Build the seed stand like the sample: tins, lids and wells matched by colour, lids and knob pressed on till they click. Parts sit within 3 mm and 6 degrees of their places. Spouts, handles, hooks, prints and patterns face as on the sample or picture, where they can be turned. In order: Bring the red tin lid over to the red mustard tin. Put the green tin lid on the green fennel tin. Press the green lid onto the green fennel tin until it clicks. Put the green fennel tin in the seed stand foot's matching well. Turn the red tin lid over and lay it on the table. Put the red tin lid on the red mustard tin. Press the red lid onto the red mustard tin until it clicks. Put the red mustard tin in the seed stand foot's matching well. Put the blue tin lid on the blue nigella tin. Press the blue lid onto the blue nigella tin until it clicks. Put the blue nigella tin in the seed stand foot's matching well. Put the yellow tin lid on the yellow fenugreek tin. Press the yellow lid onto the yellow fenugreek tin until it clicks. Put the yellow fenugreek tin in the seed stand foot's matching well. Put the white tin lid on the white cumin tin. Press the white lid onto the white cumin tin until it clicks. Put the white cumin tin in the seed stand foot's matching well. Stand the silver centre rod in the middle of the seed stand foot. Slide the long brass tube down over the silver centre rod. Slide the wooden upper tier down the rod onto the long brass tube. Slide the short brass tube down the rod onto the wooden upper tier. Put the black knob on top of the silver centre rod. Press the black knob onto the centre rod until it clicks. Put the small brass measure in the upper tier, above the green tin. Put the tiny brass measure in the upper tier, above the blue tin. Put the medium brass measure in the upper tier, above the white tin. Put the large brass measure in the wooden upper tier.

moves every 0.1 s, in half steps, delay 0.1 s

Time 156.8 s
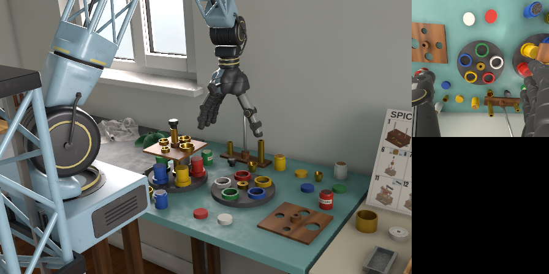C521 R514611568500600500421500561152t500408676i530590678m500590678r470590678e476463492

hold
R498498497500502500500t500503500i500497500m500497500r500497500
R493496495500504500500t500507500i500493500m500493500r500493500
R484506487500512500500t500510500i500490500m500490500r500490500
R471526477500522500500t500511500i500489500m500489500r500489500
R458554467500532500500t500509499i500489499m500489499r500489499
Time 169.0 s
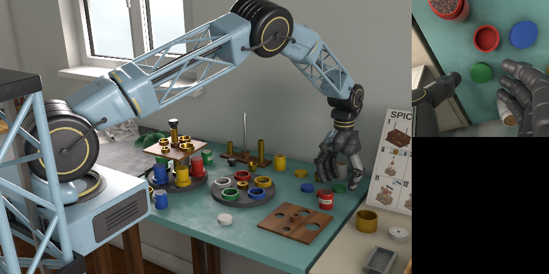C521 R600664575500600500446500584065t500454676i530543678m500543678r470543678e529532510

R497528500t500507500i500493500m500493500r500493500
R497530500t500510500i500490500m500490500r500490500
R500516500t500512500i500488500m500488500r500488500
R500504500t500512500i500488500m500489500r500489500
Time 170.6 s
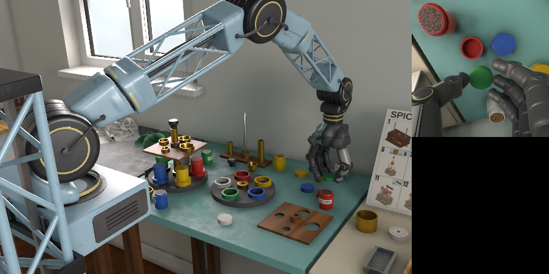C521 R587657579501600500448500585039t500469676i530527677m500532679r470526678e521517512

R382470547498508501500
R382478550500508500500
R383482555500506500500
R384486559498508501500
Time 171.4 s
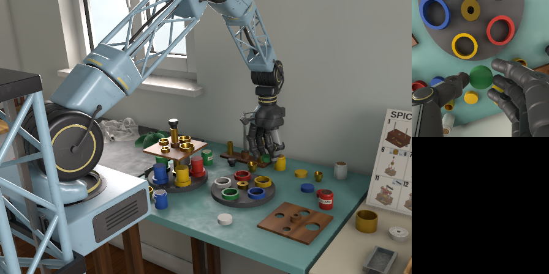C521 R543649600501600500458500591039t500469676i530526677m500532678r470525678e499502526

R393504574498508501500e449506551
R397504579501508502500
R398504581501508502500
R401508584500506500500
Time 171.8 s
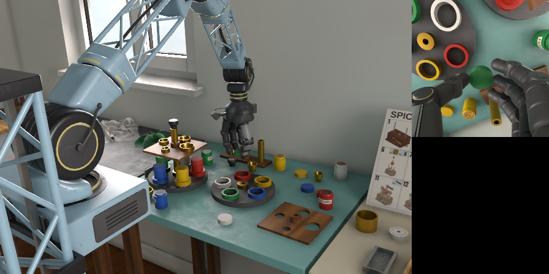C521 R520649616500600500463500593039t500469676i530526677m500532678r470525678e489503536

R405512586500506500500
R415512583502506499500
R429514569500506500500
R450514550501504502500
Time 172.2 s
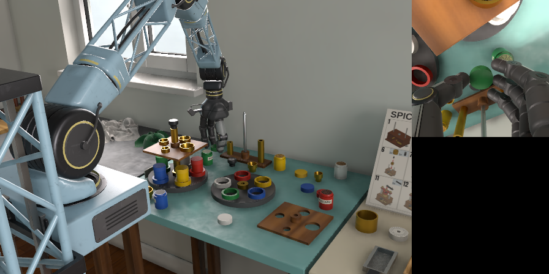C521 R499652635500600499468501595039t500469676i530526677m500532678r470525678e475510550

R471514531
R488506514503502500500
hold
hold
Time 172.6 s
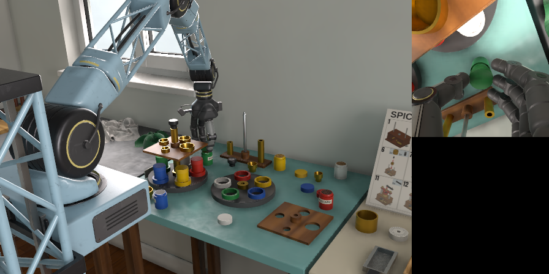C521 R494654641500600500470500595039t500469676i530526677m500532678r470525678e473513553

hold
hold
hold
R500502497
R501504494
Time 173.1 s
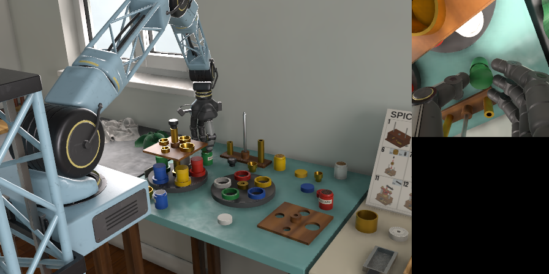C521 R493654641500600500470500595039t500469676i530526677m500532678r470525678e473513552

R501508494
R502510499
R500514500
R500516500
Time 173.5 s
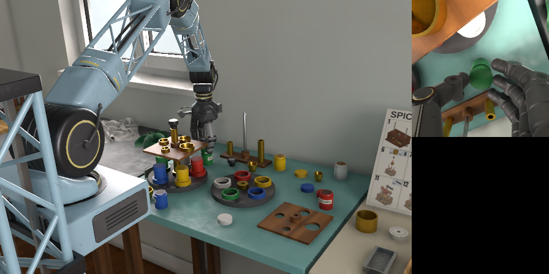C521 R494656640500600500470500595039t500469676i530526677m500532678r470525678e473513553

R500512500
R500504500
hold
hold
